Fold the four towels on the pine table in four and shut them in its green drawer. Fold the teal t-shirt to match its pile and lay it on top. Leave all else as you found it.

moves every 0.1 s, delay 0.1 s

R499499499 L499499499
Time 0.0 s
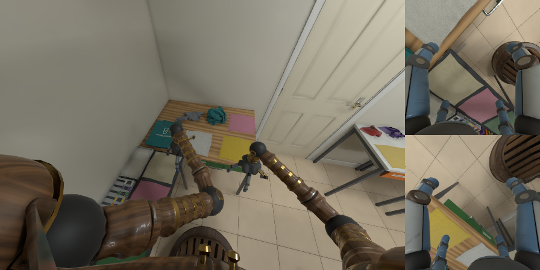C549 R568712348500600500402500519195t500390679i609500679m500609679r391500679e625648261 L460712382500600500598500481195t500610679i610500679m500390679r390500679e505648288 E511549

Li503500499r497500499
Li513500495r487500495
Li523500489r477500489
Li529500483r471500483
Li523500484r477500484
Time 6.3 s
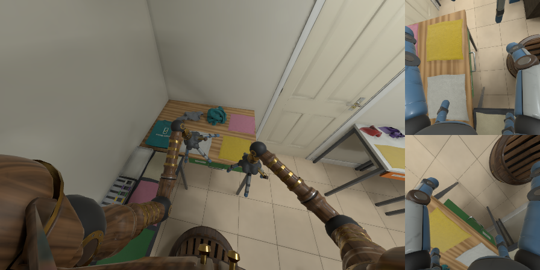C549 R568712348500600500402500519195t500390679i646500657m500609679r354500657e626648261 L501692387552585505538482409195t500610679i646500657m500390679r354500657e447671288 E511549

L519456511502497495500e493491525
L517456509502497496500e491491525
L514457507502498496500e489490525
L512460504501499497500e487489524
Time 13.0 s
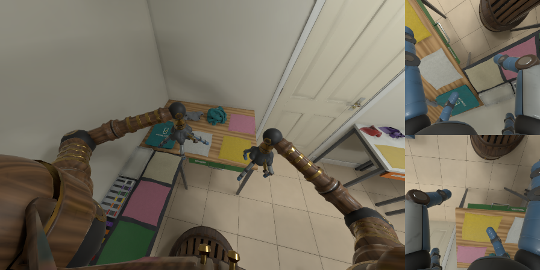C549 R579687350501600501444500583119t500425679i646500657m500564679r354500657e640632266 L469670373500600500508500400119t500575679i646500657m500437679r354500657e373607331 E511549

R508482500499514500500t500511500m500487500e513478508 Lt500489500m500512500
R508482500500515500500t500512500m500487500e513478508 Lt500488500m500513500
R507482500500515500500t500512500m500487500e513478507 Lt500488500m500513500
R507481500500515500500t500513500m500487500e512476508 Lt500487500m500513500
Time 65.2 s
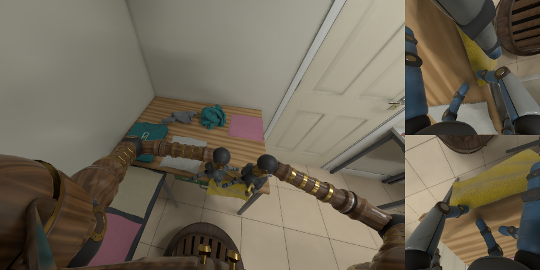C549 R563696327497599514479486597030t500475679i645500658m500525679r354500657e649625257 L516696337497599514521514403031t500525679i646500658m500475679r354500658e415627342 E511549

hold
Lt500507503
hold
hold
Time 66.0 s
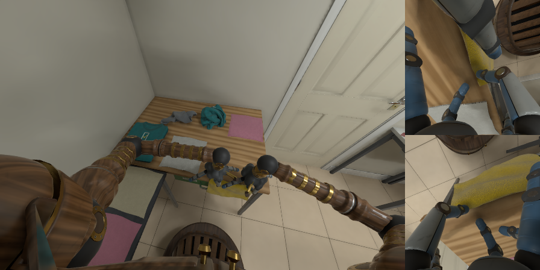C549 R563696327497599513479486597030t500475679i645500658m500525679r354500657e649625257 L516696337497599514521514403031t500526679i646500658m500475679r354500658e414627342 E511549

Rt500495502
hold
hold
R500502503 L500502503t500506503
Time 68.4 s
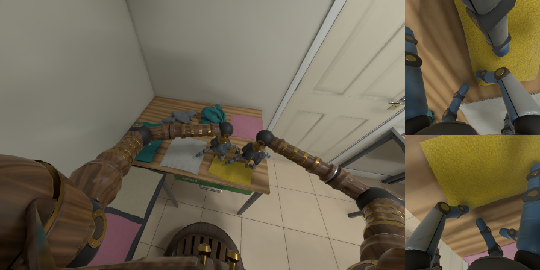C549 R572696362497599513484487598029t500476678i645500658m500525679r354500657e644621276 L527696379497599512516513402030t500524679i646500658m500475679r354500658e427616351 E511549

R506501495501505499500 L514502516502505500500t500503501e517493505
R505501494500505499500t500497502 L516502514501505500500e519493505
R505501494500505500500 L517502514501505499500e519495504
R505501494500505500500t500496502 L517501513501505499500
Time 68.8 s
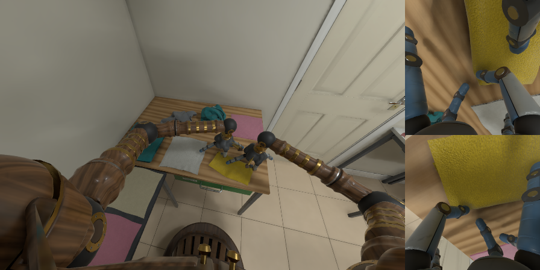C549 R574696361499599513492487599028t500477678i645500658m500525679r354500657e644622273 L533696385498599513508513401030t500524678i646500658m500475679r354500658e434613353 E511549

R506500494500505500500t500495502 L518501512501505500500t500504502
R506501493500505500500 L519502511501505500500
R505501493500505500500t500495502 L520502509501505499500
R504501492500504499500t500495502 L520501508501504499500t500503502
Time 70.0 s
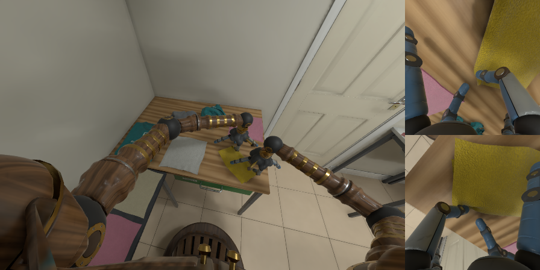C549 R581696353501599514513486598030t500475679i645500658m500525679r354500657e646626262 L560696396501599513487513402030t500524679i646500658m500475679r354500658e463608353 E511549

R504501492500504500500 L522502499501504499500e523496495
R504501492500504500500 L522502498501504499500e525495495
R504501492500504500500 L523501497501504499500
R504501491500504500500 L522502496501504499500t500505503
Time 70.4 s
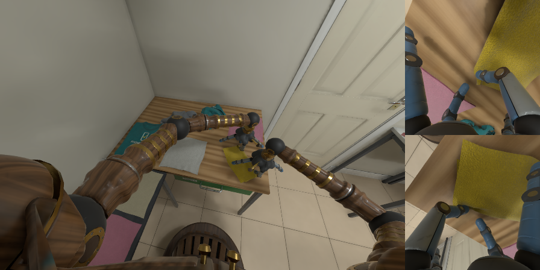C549 R583696350502599514519486597030t500475679i645500658m500525679r354500657e647627258 L569696396502599513481513403030t500524678i646500658m500475679r354500658e473606351 E511549

R503501491500504499500e502500494 L522502495501504499500
R503501491500504499500e502500495 L522501494501504499500
R503501492500504500500 L522502493501504499500
R504501492500504500500 L521502493501504499500
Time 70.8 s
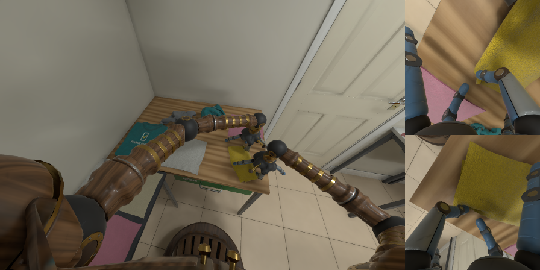C549 R585696347503599513525486596030t500475679i645500658m500525679r354500657e648627255 L579695394503599513475513404030t500524679i646500658m500475679r354500658e482604348 E511549

R503501491500504500500 L521502492501504500500t500505502
R503501491500504500500 L521502491501504500500
R503501491500503499500 L521502490501504499500
R503501491500504499500 L521502490501504499500
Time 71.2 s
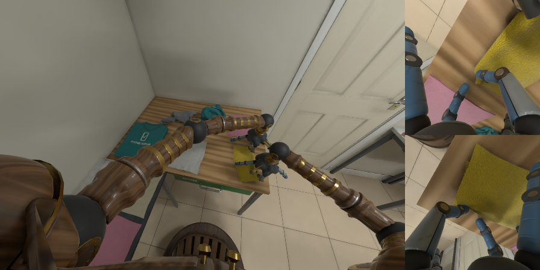C549 R587696343504599513530486594030t500475679i645500658m500525679r354500657e648628252 L588695391503599513469513406030t500524679i646500658m500475679r354500658e492604343 E511549

R503501492500504500500 L520502490501503499500t500505502
R502501493500503500500 L516502491501503499500
R501501494t500496503 L511502493t500505501e515497492
L506502496
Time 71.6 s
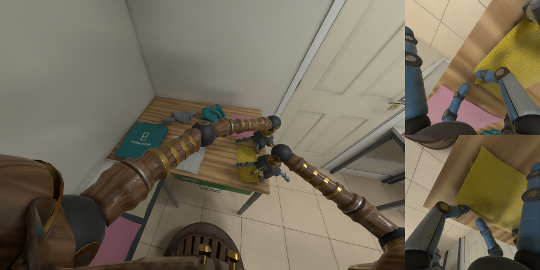C549 R588696341505599513535486593030t500475679i645500658m500525679r354500657e648629249 L596696388504599513465513407030t500524679i646500658m500475679r354500658e499602340 E511549

hold
Rt500495502
Lt500503502
R500501499 L499501498
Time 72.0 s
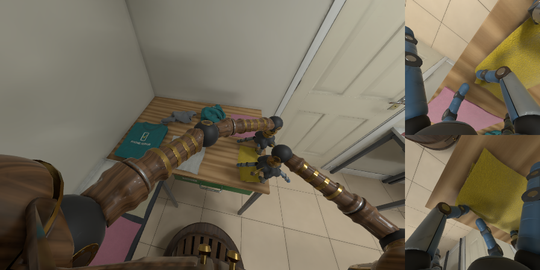C549 R588695340505599513535486593029t500476679i645500658m500525679r354500657e648629249 L597696388504599513465514407031t500526678i646500658m500475679r354500658e499602339 E511549

R500497499 L499497498
R500491499 L499492499t500503502
R500484499 L499484499
R499479499t500501499 L499479498t500500501
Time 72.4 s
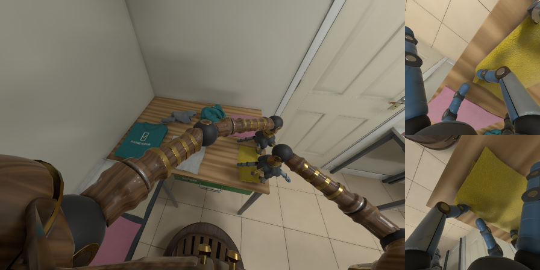C549 R588693340505599513535486593034t500472681i645500658m500525679r354500657e648628249 L597693387505599513465514407033t500528680i646500658m500475679r354500658e497601341 E511549

R498481499t500503498 L499480498t500497499
R498487499t500503498e503493506 L498485499
R499493499t500502499
L499498499t500499499
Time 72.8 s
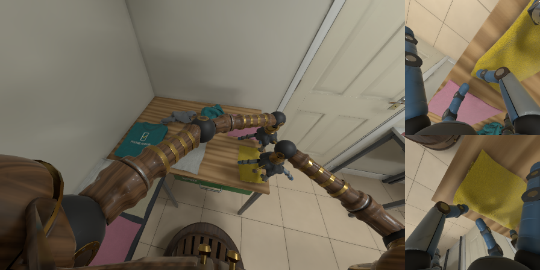C549 R588686340505599513535486593031t500474679i645500658m500525679r354500657e650625250 L597686387505599513465514407031t500525680i646500658m500475679r354500658e496598343 E511549

hold
hold
hold
hold
R493498499499498500500t500494500m500506500 L490498501500504500500t500506500m500495500
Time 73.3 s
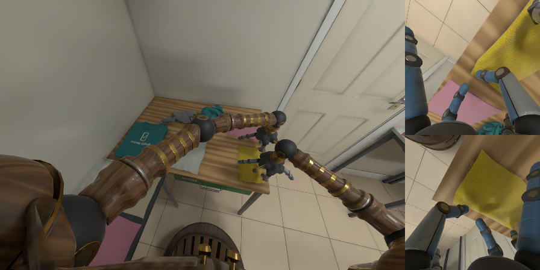C549 R588686340505599513535486593030t500475679i645500658m500525679r354500657e650625250 L597686387505599513465514407030t500525679i646500658m500475679r354500658e496598342 E511549

R487496498499496500500t500489500m500511500 L479496503499508501500t500511500m500489500
R480494498499494500500 L466494505498512501500m500490500e469500517
R476494497498491500500 L459493506498515501500e460500519
R474494497497490500500 L455493507498516502500e459500517
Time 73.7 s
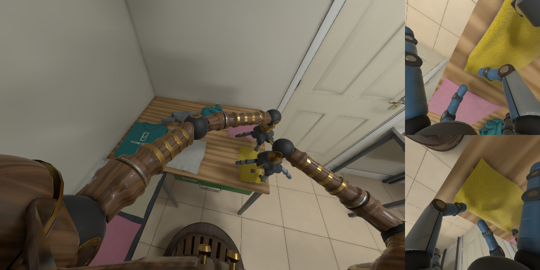C549 R582685339504599512528488595050t500465679i645500658m500534678r354500657e648624256 L586685389505599512452513413049t500535679i646500658m500466679r354500658e481599350 E511549

R474493497498490500500 L455494507498517502500e462500515
R474493496498491500500 L456493507498517502500e463498513
R474493496497491500500 L456492507498516503500
R474493497497490500500 L456492507497516503500
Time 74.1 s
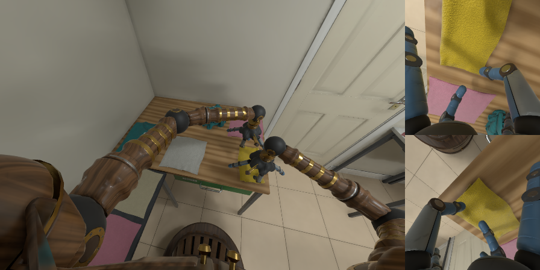C549 R571682338502600509514491599052t500464679i645500658m500536679r354500657e646623265 L568682392505599509431510428052t500536679i646500658m500464679r354500658e462598356 E511549

R474493497498490500500 L455493507497517502500
R474493497498490500500 L455493507498517502500e465496506
R473493497498490501500e491495524 L456493507498516503500e467493505
R473494497498491501500e494486528 L457493507498516503500e469493504
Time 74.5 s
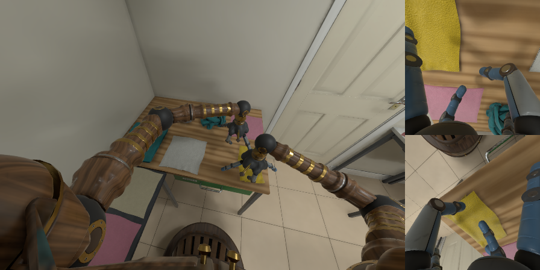C549 R560679337501600505498495600052t500464679i645500658m500536679r354500657e643622275 L549679395504600505415506448052t500536679i646500658m500464679r354500658e445597359 E511549

R474494497498491500500e494479532 L457493507498516502500e469494502
R472494499497490500500e489484532 L458494506497516502500e471494501
R470495500497490500500e484494529 L460495506498516502500
R468496501498490501500e480498528 L462496506498516502500
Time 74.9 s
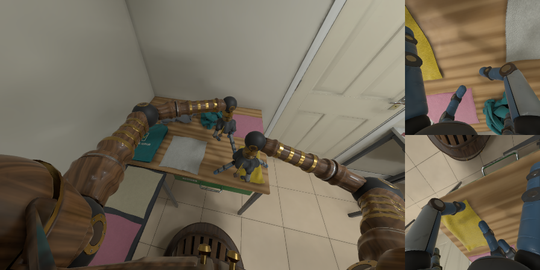C549 R548677336501600502483498599052t500464679i645500658m500536679r354500657e638616289 L531677398502600502404502471052t500536679i646500658m500464679r354500658e430594360 E511549

R466497503499490501500 L464496506499515502500
R464498505499490500500 L467498505499513502500
R462499505500490500500 L469499504499511501500
R461500507500489500500 L471500505500510500500
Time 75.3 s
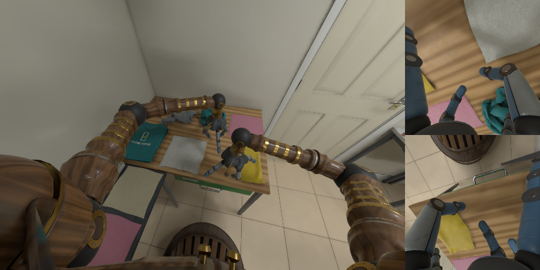C549 R533676338501600500469501595052t500464679i645500658m500536679r354500657e627615302 L515676401500600500400500493052t500536679i646500658m500464679r354500658e419593358 E511549

R459501509500489501500e468496529 L473500504500510500500e481497497
R457501510501489501500 L474501503500511500500e484497497
R457501510501490500500 L475501504500511500500e484499496
R457502510500490501500 L475502504500511500500e485499496
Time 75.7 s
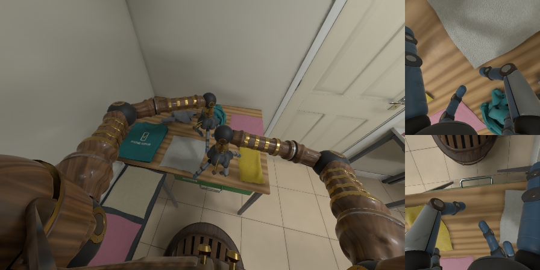C549 R515677342501600500453501588052t500464679i645500658m500536679r354500657e612614315 L504677403500600500400500510052t500536679i646500658m500464679r354500658e410592356 E511549

R457502510500489501500 L475501504500510501500e486498496
R458501510501489501500 L476501504500510501500e487498496
R458501510501489501500 L476501503500511500500e485499495
R458502511501489501500 L476501503500511500500e486500495
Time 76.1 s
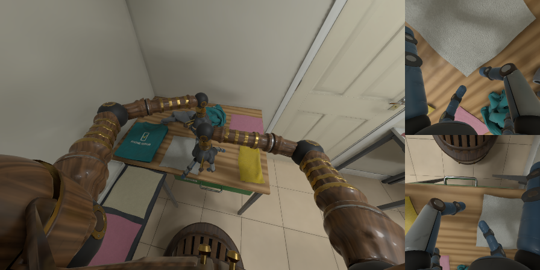C549 R496678347501600499439501579052t500464679i645500658m500536679r354500657e594611324 L493678406500600500403500526052t500536679i646500658m500464679r354500658e402591354 E511549

R457502511501490501500 L476502503500511500500e488499496
R458501511501490501500 L476502503500511500500
R458501510501489501500 L477501503500510500500
R458501510501489501500 L477501503500510500500
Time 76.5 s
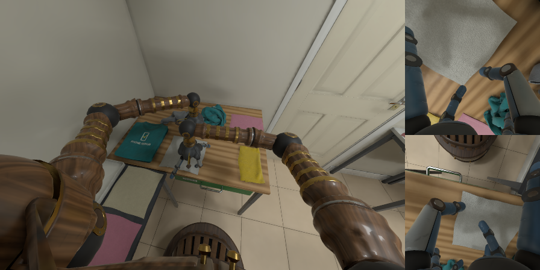C549 R477679353501600499427501568052t500464679i645500658m500536679r354500657e576609330 L482679407500600500409500542052t500536679i646500658m500464679r354500658e395590351 E511549

R460502510501490501500e460491508 L478501503500511501500
R468501508501492501500 L481501503500509501500
R477500506502494501500 L487500502500506500500
R489500503 L494499500
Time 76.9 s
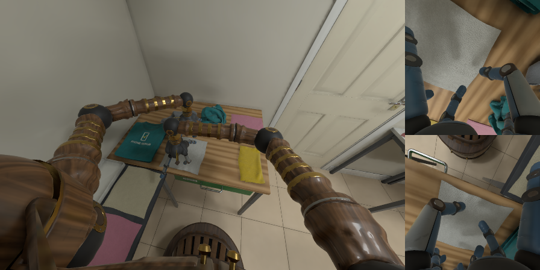C549 R461680357501600499418501557052t500464679i645500658m500536679r354500657e561606333 L473680409500600500416500555052t500536679i646500658m500464679r354500658e390589348 E511549

R498499500501499501500
hold
hold
hold
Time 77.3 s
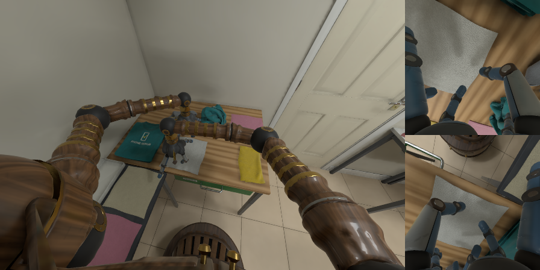C549 R459680358500600500417500556052t500464679i645500658m500536679r354500657e560606333 L472680410500600500417500556052t500536679i646500658m500464679r354500658e390589348 E511549

hold
R501499499
R502499499 L502499499
hold
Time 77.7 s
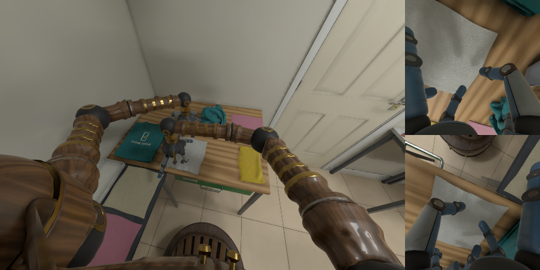C549 R459680358500600500417500556052t500464679i645500658m500536679r354500657e561606333 L472680410500600500417500556052t500536679i646500658m500464679r354500658e390589348 E511549

hold
hold
R501505498 L501504498
R502511498 L502510499
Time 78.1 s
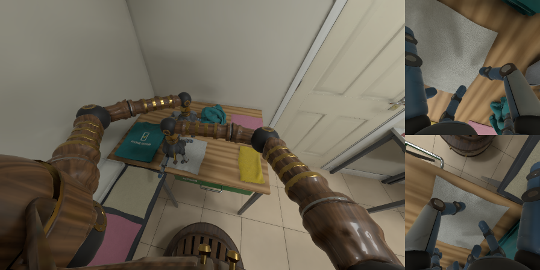C549 R459680358500600500417500556052t500464679i645500658m500536679r354500657e561606333 L473680410500600500417500556052t500536679i646500658m500464679r354500658e390590348 E511549

R503517498 L502516500
R503520499 L502521500e509510502
R503522498 L502523500
R502522498e498508497 L503521500
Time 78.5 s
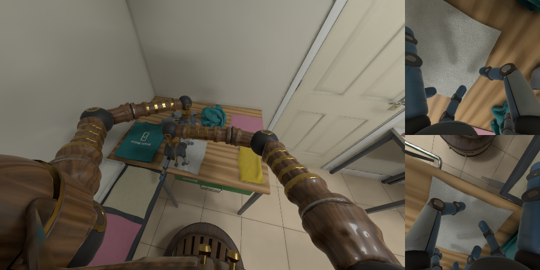C549 R460688357500600500417500556052t500464679i645500658m500536679r354500657e561611331 L473688410500600499417501556052t500536679i646500658m500464679r354500658e393594348 E511549

R501517498 L502516499
R501512499 L502512499
R501509498 L501508499
R501506498 L500506499
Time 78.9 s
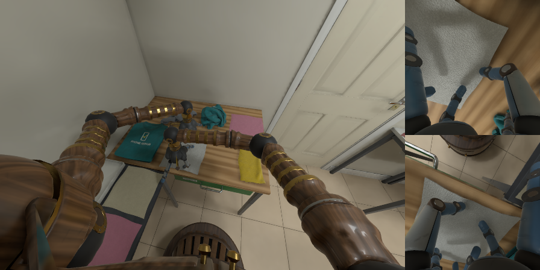C549 R461696357500600500417500556052t500464679i645500658m500536679r354500657e561613330 L474695410500600499417501556052t500536679i646500658m500464679r354500658e394598348 E511549

R501504499 L500504499
R501503499 L501503499
hold
hold
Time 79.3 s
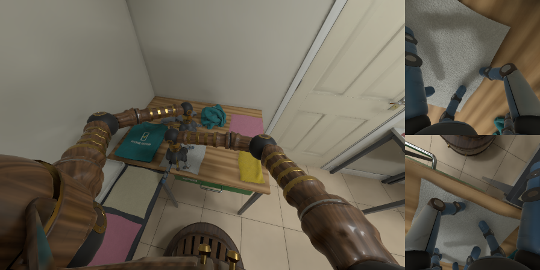C549 R461697357500600500417500556052t500464679i645500658m500536678r354500657e560613330 L474697411500600500417500556051t500535679i646500658m500465679r354500658e395598348 E511549

Rt500502500m500498500 Lt500498500m500502500
Rt500504500m500496500 Lt500496500m500505500
hold
Rt500504501m500496501 L500502498t500496500m499504500
R501502499t500504501m500496501 Lt500496500m499504500
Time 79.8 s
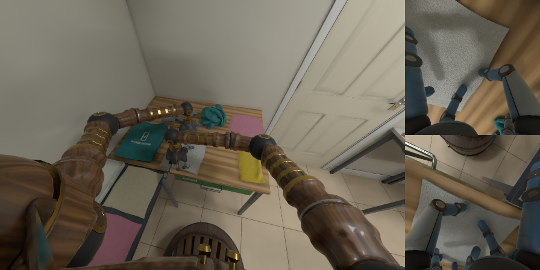C549 R461697357500600500417500556044t500468679i645500658m500532678r354500657e560613330 L474697411500600500417500556043t500531678i646500658m501469678r354500658e395598348 E511549

Rt500504500m500496500 Lm499504500
Rt500505500m500495500 Lt500496501m500504501
Rt500505500m500495500 Lm500504501
Rt500504500m500495500 Lt500496500m500504500
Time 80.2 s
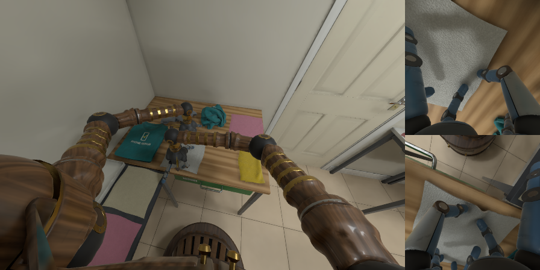C549 R461697357500600500417500556033t500474679i645500658m500527679r354500657e560613330 L474697411500600500417500556034t500527679i646500658m500473679r354500658e394598348 E511549

Rt500504500m500495500 Lt500495500m500505500
Rt500504500m500495500 Lt500495500m500505500
Rt500504500m500496500 Lt500496500m500504500
Rt500504500m500496500 Lt500496500m500505500
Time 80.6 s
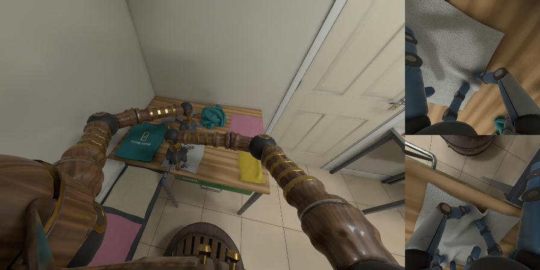C549 R461697357500600500417500556022t500480678i645500658m500522678r354500657e560613330 L474697411500600500417500556023t500521678i646500658m500478679r354500658e395598348 E511549

Rt500504500m500496500 Lt500496500m500504500
Rt500503501m500496501 Lt500496501m500504501
Rt500503501m500496501 Lt500496501m500504501
Rt500504501m500496501 Lt500496500m500504500
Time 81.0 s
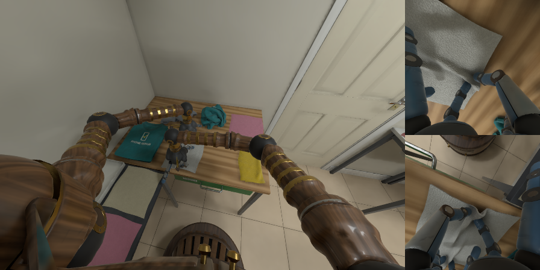C549 R461697357500600500417500556013t500484679i645500658m499517679r354500657e560613330 L474697411500600500417500556012t500515679i646500658m500483679r354500658e394598348 E511549

Rt500505500m501495500 Lt500495500m500505500
Rt500505500m501495500 Lt500495500m500505500
Rt500505500m500494500 Lm500505500
Rt500502500m500499500 Lt500496498m500506497
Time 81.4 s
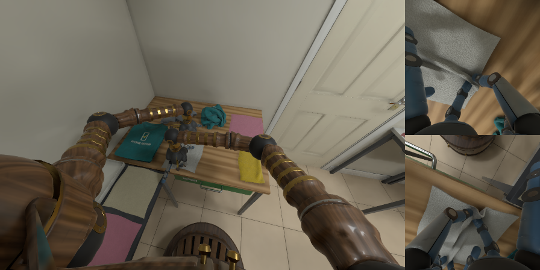C549 R460697358500600500417500556004t500489680i645500658m500513680r354500657e560613330 L474696411500600500417500556005t500511680i646500658m500487680r354500658e394598349 E511549

Rt500510495i499500501m500486492r503500503 Lt500487492i497500503m500520488r503500503
Rt500519489i495500504m500473483r505500505 Lt500479486i493500506m500530479r507500506
Rt500524484i492500507m500465475r508500506 Lt500477485i491500508m500533477r508500507
Ri491500507r508500506 Lt500477485i492500506r508500506
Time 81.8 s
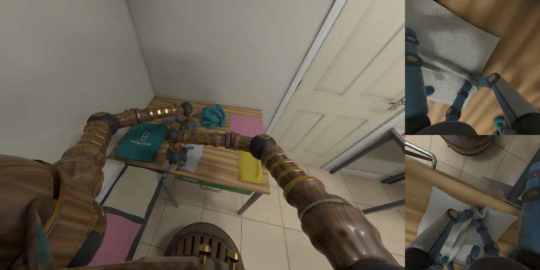C549 R461697357500600500417500556002t500491679i641500662m499512679r358500661e560613330 L474697411500600500417500556002t500510679i641500662m500488679r360500662e395598348 E511549

Ri492500506r508500506 Li492500506r508500506
Ri492500506r508500505 Li493500505r508500506
Ri492500505r508500505 Li497500502r508500505
Ri492500505r508500505 Lm500532477r507500505
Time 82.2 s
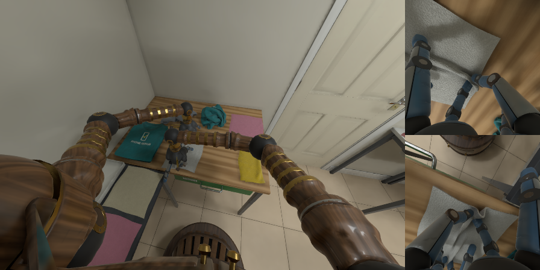C549 R461697357500600500417500556001t500491679i631500669m499512679r369500668e560613330 L474697411500600500417500556002t500510679i628500672m500489679r369500669e394598348 E511549

Ri496500503r508500505 Lr504500502
Ri494500503r508500505 Lr504500502
Ri496500502r509500504 Li502500498r500500499
R501500499i501500499r509500504 L501500498
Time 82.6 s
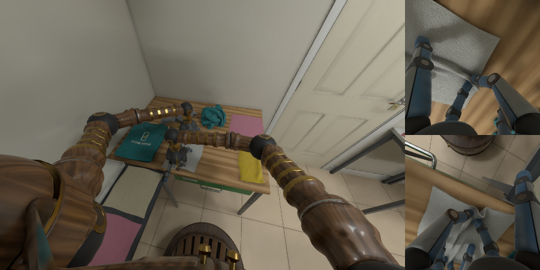C549 R461697357500600500417500556001t500491679i622500676m499512679r378500674e560613330 L474697411500600500417500556002t500510679i626500673m500489679r379500676e395598348 E511549

R501497499 L501497498
R501493499 L501492498
R501488499 L501488498
R501486499 L501485498e501492503
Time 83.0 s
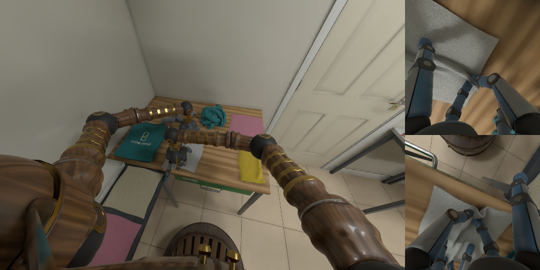C549 R461694357500600500417500556002t500491679i624500674m499512679r384500676e561612330 L474694410500600500417500556002t500510679i623500675m500489679r378500675e394597348 E511549

R501485498 L501484499e500489503
R501483499 L500483499e500491503
R500481500 L501482499
R500479500e499488505 L501478499
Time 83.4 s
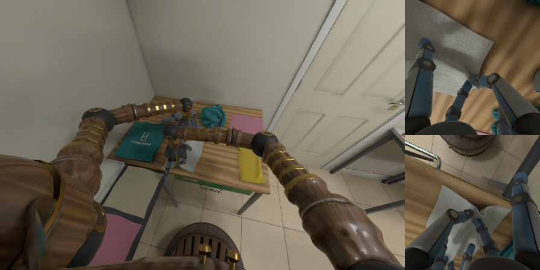C549 R461687357500600500417500556002t500491679i624500674m499512679r384500676e562609332 L474687410500600500417500556002t500510679i623500675m500489679r378500675e392592349 E511549

R500477499 L500475499
R501475499 L500475498
R501474499 L501475498
R501474499 L501474499
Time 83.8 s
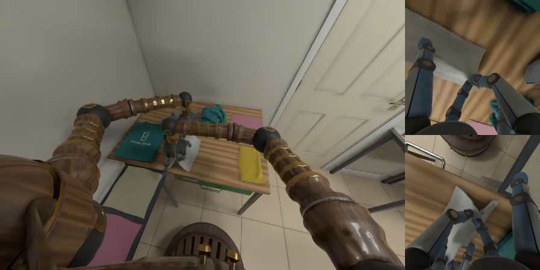C549 R461676357500600500417500556001t500491679i624500674m499512679r384500676e563604334 L474676410500600500417500556002t500510679i623500675m500489679r378500675e390587349 E511549

R501474499 L501474499
R500474499e498486505 L501474499e501486503
R500475499e498486505 L501475499e501485503
R501480499e498491503 L501479499
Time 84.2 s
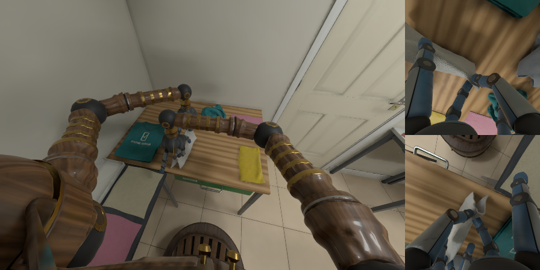C549 R461665358500600500417500556001t500491679i624500674m499512679r384500676e563599335 L474665410500600500417500556002t500510679i623500675m500489679r378500675e389581350 E511549

R501486499e498494502 L501485499
R501492499 L500492499
hold
hold
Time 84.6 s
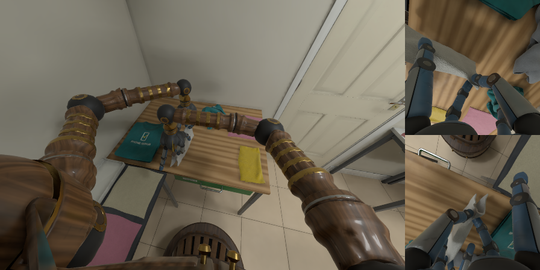C549 R461662358500600500417500556001t500491679i624500674m499512679r384500676e563597336 L474662410500600500417500556002t500510679i623500675m500489679r378500675e389579350 E511549

hold
hold
hold
L502499498
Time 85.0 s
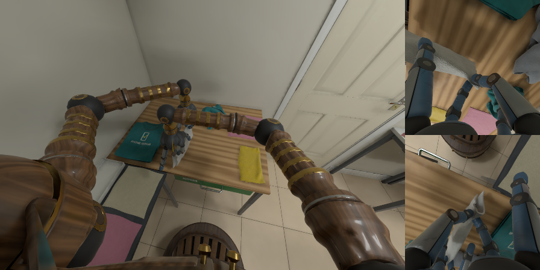C549 R461662358500600500417500556001t500491679i624500674m499512679r384500676e563597336 L474662410500600500417500556002t500510679i623500675m500489679r378500675e389579350 E511549

hold
hold
L501499499
hold
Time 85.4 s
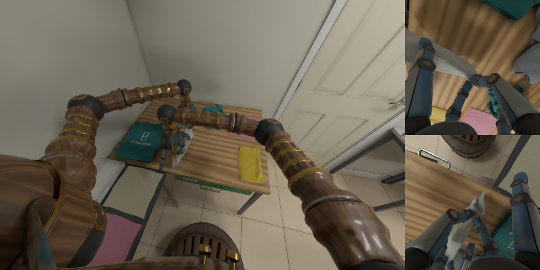C549 R461662358500600500417500556001t500491679i624500674m499512679r384500676e563597336 L474662410500600500417500556002t500510679i623500675m500489679r378500675e389579350 E511549

hold
hold
hold
hold
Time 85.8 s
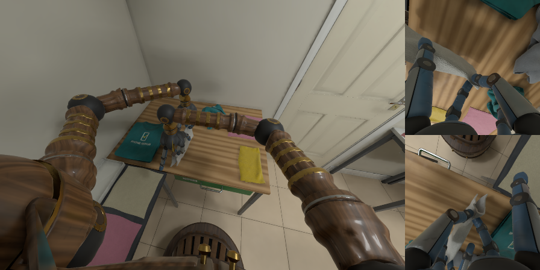C549 R461662358500600500417500556001t500491679i624500674m499512679r384500676e563597336 L474662410500600500417500556002t500510679i623500675m500489679r378500675e389579350 E511549

hold
hold
hold
hold
